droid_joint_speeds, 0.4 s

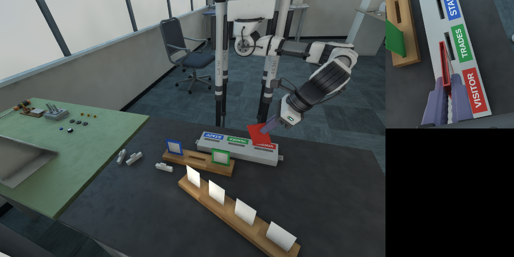R joints -74 86 83 101 62 86 71, 696 91 130, -5 -55 -84, -99 13 -2, 7. Torso joints 611. Base. Camera 1205 16 523, -74 -27 -62, -27 96 -9

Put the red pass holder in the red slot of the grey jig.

[-0.09, -0.35, -0.06, -0.39, -0.36, 0.19, 0.36, 1.00, 0.000, 0.000, 0.000, 0.000]
